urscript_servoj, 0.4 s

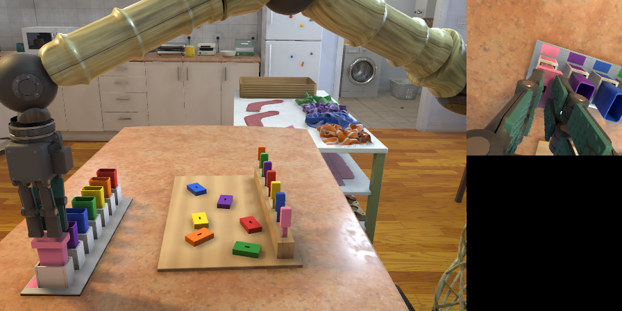R joints 120 22 3 52 -15 -67 29, 953 -518 121, 1 0 -100, -66 -75 -1, 13. Torso joints 648. Base. Camera 1112 126 454, -62 -71 -34, -75 66 1
servoj([2.0913, 0.3842, 0.0573, 0.9023, -0.2544, -1.1701, 0.5086])
rq_move(226)
set_torso([0.648])
set_base([0.000, 0.000, 0.0000])

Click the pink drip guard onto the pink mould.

servoj([2.0488, 0.3854, 0.0618, 0.8900, -0.2476, -1.1444, 0.5039])
set_base([0.000, 0.000, -0.0001])
